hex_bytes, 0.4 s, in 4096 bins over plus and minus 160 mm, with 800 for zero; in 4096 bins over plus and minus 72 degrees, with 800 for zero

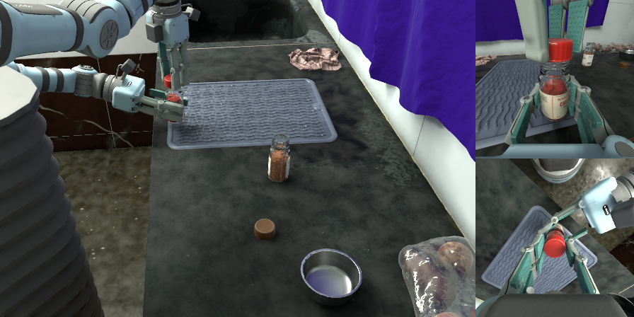R -147 507 948, 0 100 0, -73 0 69, 37. L -141 586 946, 97 21 -14, -15 0 -99, 40. Camera 647, 0 62 79, 100 0 0

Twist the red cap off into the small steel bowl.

7AA5B77717977ED9AAC48800800800800800800BE1
